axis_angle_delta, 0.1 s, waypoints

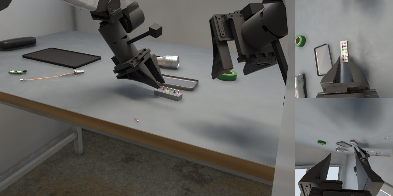R 630 -69 911, 45 68 -57, -84 54 -2, 75. L 650 125 837, 31 -45 -84, -95 -9 -30, 22. Camera 101 -252 1085, 73 55 -40, 61 -79 3

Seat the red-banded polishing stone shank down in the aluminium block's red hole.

right position: 0.0 0.0 0.0; rotation: 0.20 0.82 -0.53 0.3
left position: -4.2 -1.7 1.7; rotation: 0.98 0.02 -0.22 22.0
